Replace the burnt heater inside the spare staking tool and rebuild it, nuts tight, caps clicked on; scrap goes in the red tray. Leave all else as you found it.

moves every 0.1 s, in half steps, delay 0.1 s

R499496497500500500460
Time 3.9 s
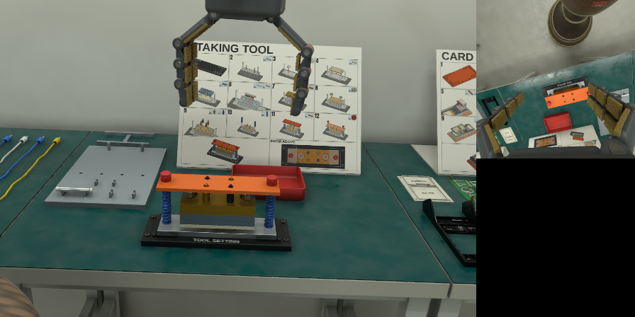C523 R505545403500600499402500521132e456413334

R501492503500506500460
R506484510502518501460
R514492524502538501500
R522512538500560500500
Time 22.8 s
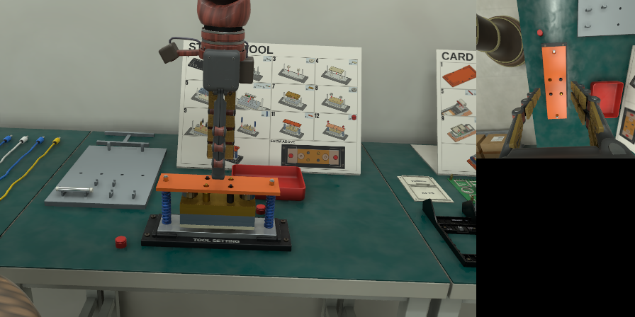C523 R497573429500600500499500600069e463431361

R499514497
R499528497
R500534500
R500526500
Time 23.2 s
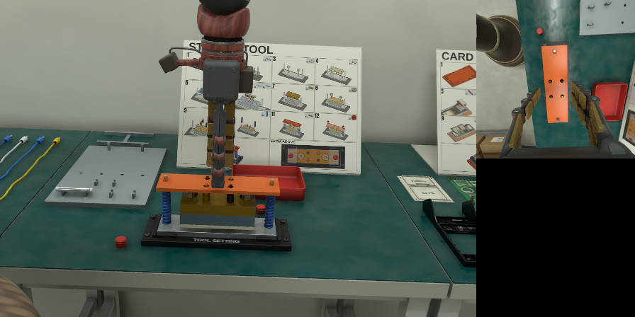C523 R497578428500600500499500600069e464432363

R499514497
hold
hold
hold
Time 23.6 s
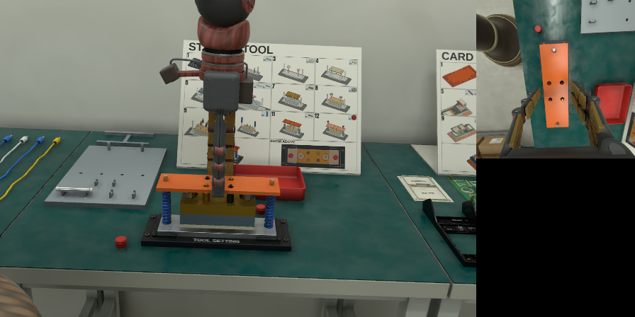C523 R497581429500600500499500600070e465435365

R498496499500500500476
hold
hold
hold
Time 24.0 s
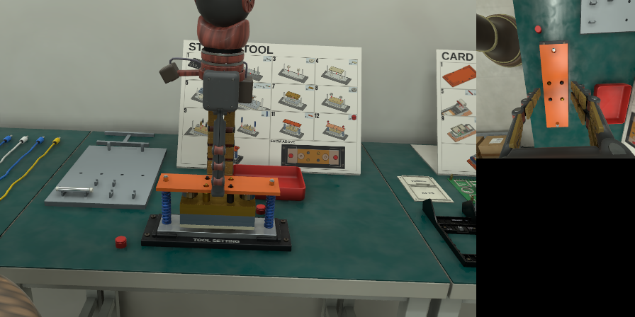C523 R497581429500600500499500600069e465435365

hold
hold
hold
hold
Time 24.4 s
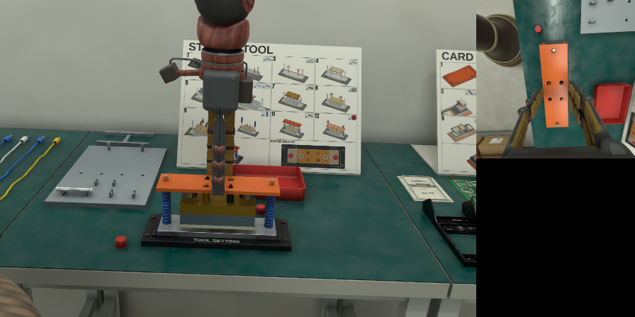C523 R497581429500600500499500600055e465435365

hold
hold
hold
R499488497
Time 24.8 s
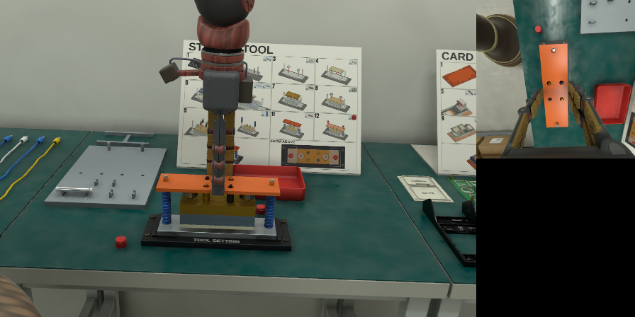C523 R497581429500600500499500600055e465435365

R499478497
R499462497
R497450498
R479442500
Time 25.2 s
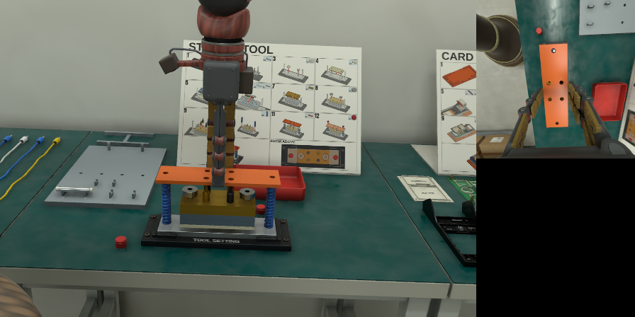C523 R497576429500600500499500600055e464432363

R455442502
R424450504
R401464507
R389482505
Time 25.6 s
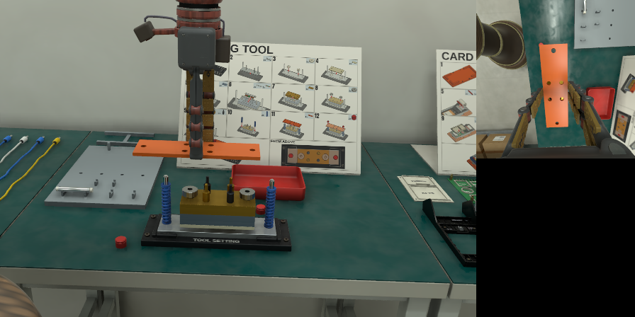C523 R485565430501600500499500600055e457426358

R388496506
R389510505
R390522506
R395538506
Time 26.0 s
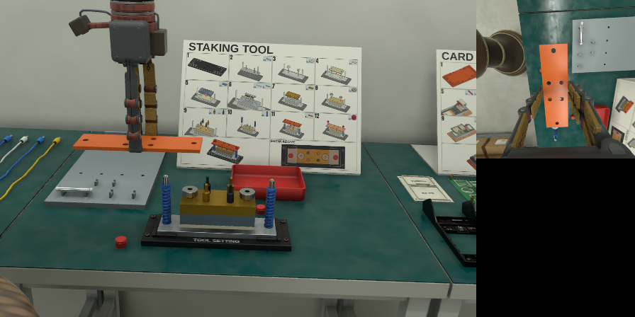C523 R461566431501600500499500600055e446424357

R402552506
R415568504
R430582501
R452596500
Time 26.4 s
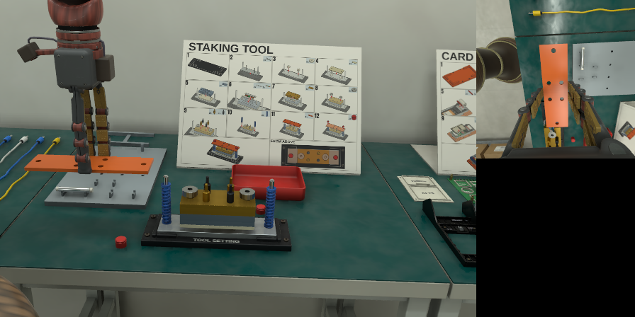C523 R441578433501600499499501600055e437428364

R470602499
R489592498
R499576497
R504552498
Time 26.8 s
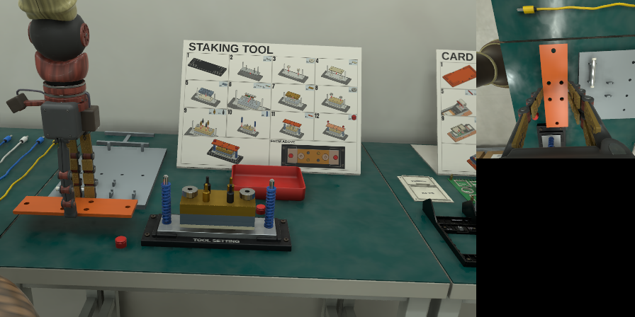C523 R436599433500600499499501600055e434440375

R503532495
R501512498
hold
hold
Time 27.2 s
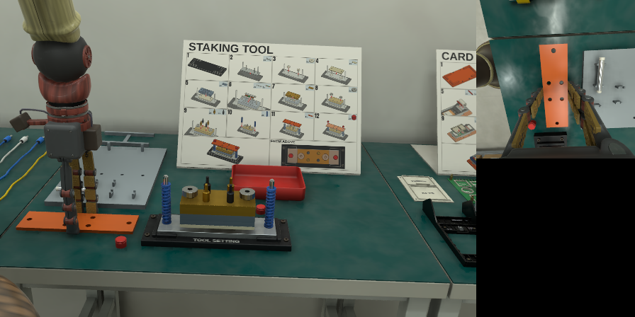C523 R436605433500600500499500600055e434445380

hold
R501502498500500500515
hold
hold
hold
